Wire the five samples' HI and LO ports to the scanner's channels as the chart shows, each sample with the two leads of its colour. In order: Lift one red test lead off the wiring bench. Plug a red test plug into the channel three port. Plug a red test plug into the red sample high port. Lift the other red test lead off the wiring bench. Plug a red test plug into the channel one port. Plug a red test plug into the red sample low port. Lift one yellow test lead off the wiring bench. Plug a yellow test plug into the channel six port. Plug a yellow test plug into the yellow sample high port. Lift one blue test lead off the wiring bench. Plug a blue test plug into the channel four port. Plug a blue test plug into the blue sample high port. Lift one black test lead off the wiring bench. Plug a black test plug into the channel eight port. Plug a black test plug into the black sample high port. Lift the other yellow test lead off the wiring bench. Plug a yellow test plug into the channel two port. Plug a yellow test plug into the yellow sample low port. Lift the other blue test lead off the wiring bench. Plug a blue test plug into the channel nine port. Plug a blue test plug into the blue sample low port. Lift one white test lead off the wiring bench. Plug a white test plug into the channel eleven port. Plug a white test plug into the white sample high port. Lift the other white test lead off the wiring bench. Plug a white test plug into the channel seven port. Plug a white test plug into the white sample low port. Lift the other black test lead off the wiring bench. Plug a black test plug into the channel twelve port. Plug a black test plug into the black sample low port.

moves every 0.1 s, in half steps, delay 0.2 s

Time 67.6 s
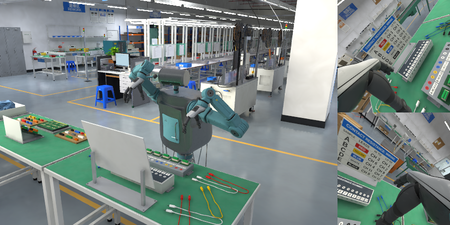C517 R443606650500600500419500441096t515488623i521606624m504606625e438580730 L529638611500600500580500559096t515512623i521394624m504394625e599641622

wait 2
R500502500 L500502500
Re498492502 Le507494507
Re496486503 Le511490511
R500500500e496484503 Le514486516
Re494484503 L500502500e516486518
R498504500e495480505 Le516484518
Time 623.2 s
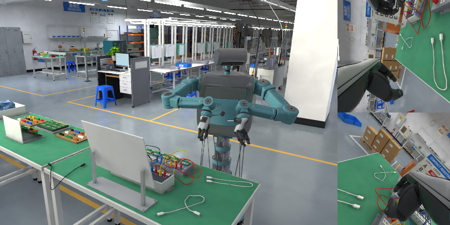C517 R546655608500600500449500414011t517529606i517566607m506544574e498611669 L603653592540582459571500570015t515474625i515433625m506456575e674621626

B501509493
hold
hold
hold
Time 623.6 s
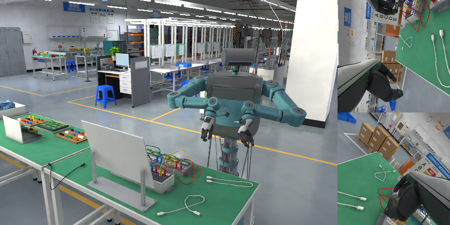C517 R551655607500600500443500418011t517529606i517566607m506544574e505611671 L607653587537582456576500565015t515474625i515433625m506456575e679621618

hold
hold
hold
R500532500 L473484509
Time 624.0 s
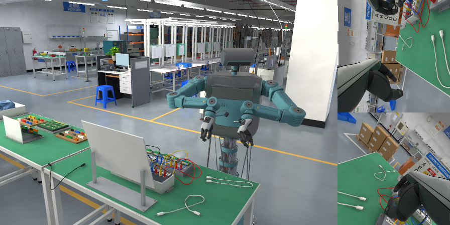C517 R550655607500600500443500418011t517529606i517566607m506544574e505611671 L606652587537582456576500565015t515474625i515433625m506456575e679621618

R502568500 L452472516500502500500
R500596500 L460478513
R500606500e511548509
R504612500e515548510
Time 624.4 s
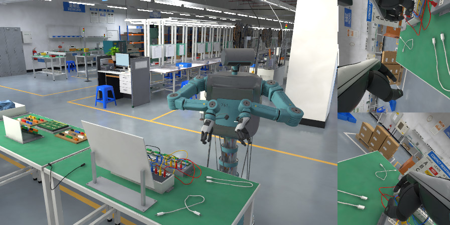C517 R550662607500600500443500418011t517529606i517566607m506544574e506614671 L601650589537582456576500564015t515474625i515433625m506456575e673621617

R504614500e521550511 L502500500
R502614500e525550511
R500610500498502500500e527550509
R500590500e523540507
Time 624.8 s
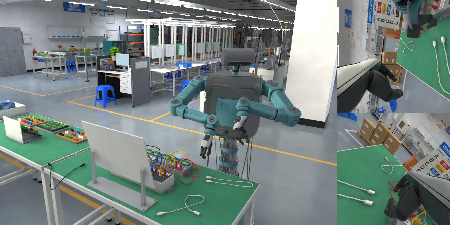C517 R551685607500600501443500418011t517529606i517566607m506544574e509625673 L599648590537582456577500564015t515474625i515433625m506456575e671620617

R500564500
R500534500
hold
hold
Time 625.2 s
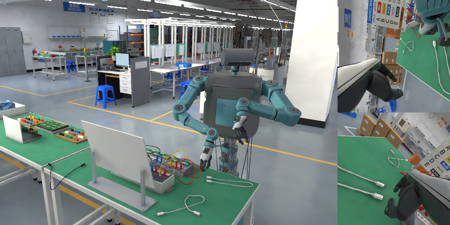C517 R551704607500600500442500418011t517529606i517566607m506544574e514633675 L599649590537582456577500564015t515474625i515433625m506456575e671621617

hold
hold
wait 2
R513522492500512500500
R522542483500524500500
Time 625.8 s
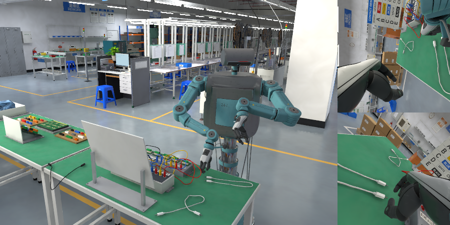C517 R551705607500600500442500418011t517529606i517566607m506544574e514634675 L599649590537582456577500564015t515474625i515433625m506456575e671621617

R520544486500520500500
R507532495500508500500
R500522500
R500516502
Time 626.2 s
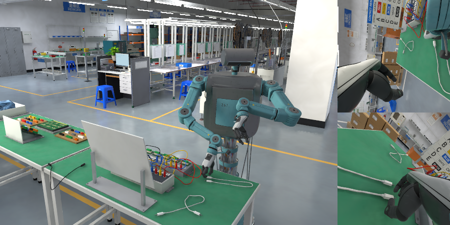C517 R554712604500600500433500426011t517529606i517566607m506544574e523638673 L599649590537582456577500564015t515474625i515433625m506456575e671621617

hold
R502504500
hold
hold
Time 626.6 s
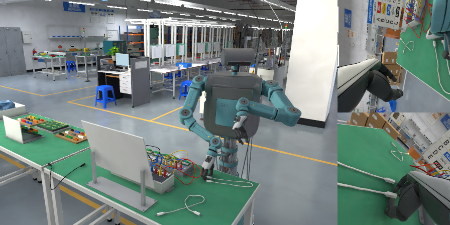C517 R554715604500600500433500426011t517529606i517566607m506544574e525639673 L599649590537582456577500564015t515474625i515433625m506456575e671621617

hold
Rt500505500i500496500
hold
Rt500504500i500495500
Ri500495500
Rt500498500i500500501
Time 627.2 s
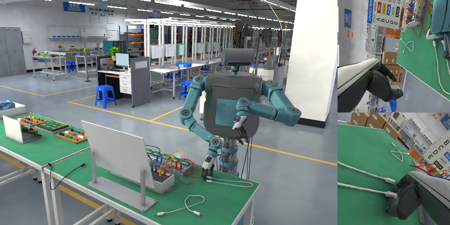C517 R554715604500600500433500426005t517533606i518563607m506544574e525639673 L599649590537582456577500564015t515474625i515433625m506456575e671621617

R500500500t501504497i501495497m500500499
Rt501511493i502489493m500500497
Rt502516491i503484490
R500498500i503487492m500500497
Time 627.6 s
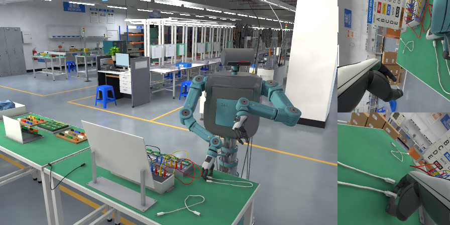C517 R554715604500600500433500426003t518534605i518559607m506544573e525639673 L599649590537582456577500564015t515474625i515433625m506456575e671621617

R500492500t502515493i503484492m500500497
R500482500m500500497
R500474500t501516492i503484491m500500497
R498458498t501517490i504484490m500500497e481478494
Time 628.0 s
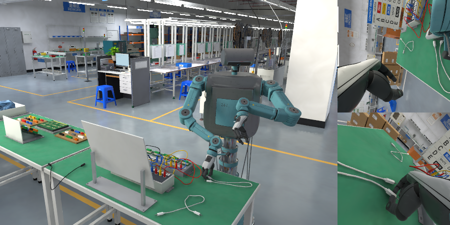C517 R554715604500600500433500426000t519536605i518558606m506544570e524639673 L599649590537582456577500564015t515474625i515433625m506456575e671621617

R494440497e473470491
R488422497500498502500m500500497e466464494
R480408496498494502500e458458499
R475398493494492503500e451452502
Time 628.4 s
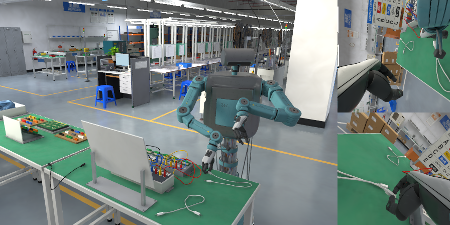C517 R554706604500600500433500426000t519536606i518557607m506544566e520635672 L599649590537582456577500564015t515474625i515433625m506456575e671621617

R469398492491490505500m500501498e451450504
R469398490491488505500e455450505
R471398488491488505500e461450503
R477396487491490507500e469450502
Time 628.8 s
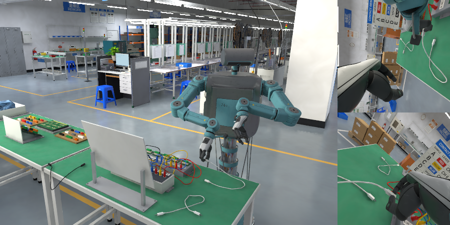C517 R548683602497600494438494422000t519536606i518557607m506544563e511626673 L599649590537582456577500564015t515474625i515433625m506456575e671621617

R482396486491490505500e476448501
R486396484493490505500e480448500
R492394483493488505500e484452498
R500394484491488505500e491452495
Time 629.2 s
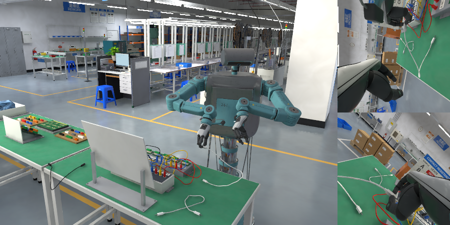C517 R543661599494599487445486418000t519536606i518557607m506545562e503615673 L599648590537582456577500564015t515474625i515433625m506456575e671620617

R506394485491490507500e497450492
R514394484491490507500e501444488
R522396483489488505500
R526398483489488505500
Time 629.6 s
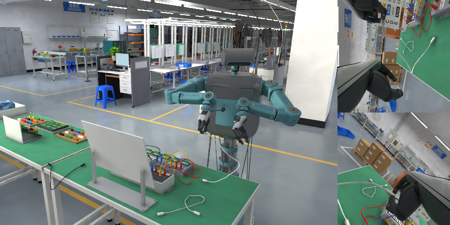C517 R543638596491598481453479415000t519536606i518557607m506545562e501605672 L599649590537582456577500564015t515474625i515433625m506456575e671621617

R532398486489488507500
R536400488489486507500
R538400488489486507500e522446487
R531410492491488505500e519450490
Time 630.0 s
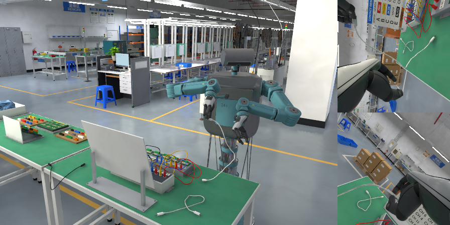C517 R548619593489596473460471413000t519536606i518557607m506545562e504594669 L599649590537582456577500564015t515474625i515433625m506456575e671621617

R523428495494494503500e519458492
R512446499490498503500
R504450502477500507500
R500454504468500512500
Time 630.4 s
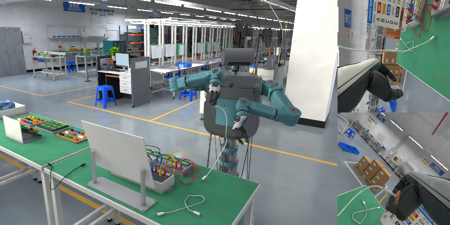C517 R555599590488593466469464412000t519536606i518557607m506545562e508584667 L599648590537582456577500564015t515474625i515433625m506456575e671620617

R502454504466500512500
R502454504464500512500 L495502509
R502452504464500514500 L485506526
R502446504466500512500e495484507 L466512534
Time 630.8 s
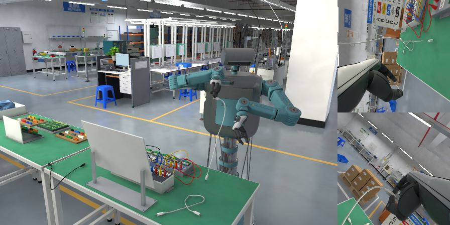C517 R555589591481582446472443423000t519536606i518557607m506545562e507581668 L599649590537582456577500564015t515474625i515433625m506456575e671620617

R502440504466500512500e495482507 L444518531
R500444502471500511500e499482506 L428524526
R500452500479500508500 L424528525
R500466500487500505500 L426528527e427508517
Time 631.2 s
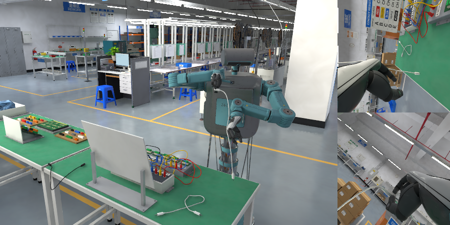C517 R555576591474564428479423439000t519536606i518557607m506545562e506579670 L590652596537582456577500564015t515474625i515433625m506456575e664623617

L429530534500500500500e431506522
L433532540
L434536542
R500500500 L439532521
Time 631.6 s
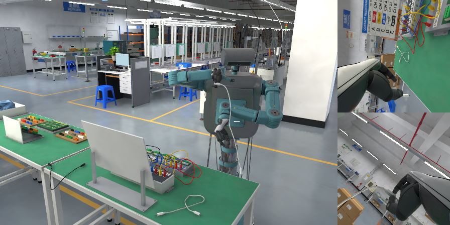C517 R555570591472557423481418446000t519536606i518557607m506545562e506576670 L577657601537582456576500565015t515474625i515433625m506456575e648625620

L445526487
L456518462
L471508458
L486500468
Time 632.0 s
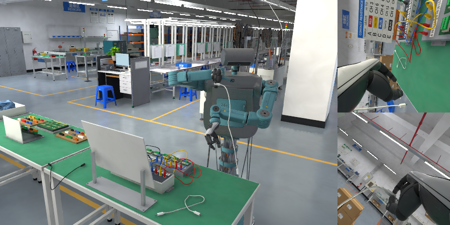C517 R555570591472558423481418446000t519536606i518557607m506545562e506576670 L563664604538582456576500565015t515474625i515433625m506456575e635627626

L494498483
hold
hold
hold
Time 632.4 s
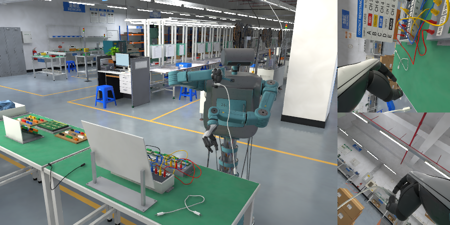C517 R555570591472558423481418446000t519536606i518557607m506545562e506576670 L560665599537582456576500565015t515474625i515433625m506456575e633626627

hold
hold
hold
hold
